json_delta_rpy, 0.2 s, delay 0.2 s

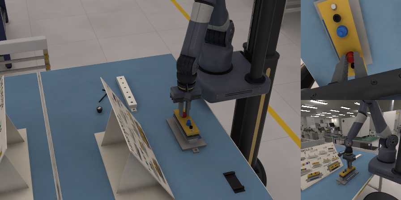R 298 245 886, 0 0 -100, 100 0 0, 15. Base. Camera 830 1493 1910, -24 -78 -58, -96 29 1

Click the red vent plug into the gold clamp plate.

{"arm": {"position": {"x": 0.4, "y": -0.5, "z": 2.2}, "grip": 0.22}}
